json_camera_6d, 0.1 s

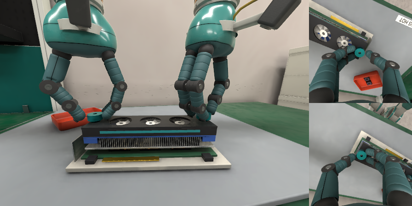R 89 9 195, 0 98 21, -84 11 -54, 24, tips 0 -20 145, 12 20 146, -12 21 146. L -104 12 188, 0 98 21, -90 9 -42, 24, tips 0 21 146, 12 -20 147, -12 -20 147. Base. Camera 141, 0 -98 -20
{"right": {"position": [0.089, 0.009, 0.195], "rotation": [0.550, 0.177, -0.816, -0.835, 0.115, -0.538], "gripper": 0.024, "thumb": [0.000, -0.020, 0.145], "index": [0.012, 0.020, 0.146], "middle": [-0.012, 0.021, 0.146]}, "left": {"position": [-0.104, 0.012, 0.188], "rotation": [0.431, 0.192, -0.882, -0.902, 0.090, -0.422], "gripper": 0.024, "thumb": [0.000, 0.021, 0.146], "index": [0.012, -0.020, 0.147], "middle": [-0.012, -0.020, 0.147]}, "base": [0.000, 0.000, 0.000]}

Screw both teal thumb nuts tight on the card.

{"right": {"position": [0.088, 0.010, 0.196], "rotation": [0.865, 0.102, -0.491, -0.502, 0.185, -0.845], "gripper": 0.029, "thumb": [0.000, -0.023, 0.146], "index": [0.012, 0.022, 0.146], "middle": [-0.012, 0.022, 0.146]}, "left": {"position": [-0.103, 0.012, 0.187], "rotation": [0.789, 0.128, -0.602, -0.615, 0.170, -0.770], "gripper": 0.030, "thumb": [0.000, 0.023, 0.145], "index": [0.012, -0.024, 0.147], "middle": [-0.012, -0.022, 0.147]}, "base": [0.000, 0.000, 0.000]}
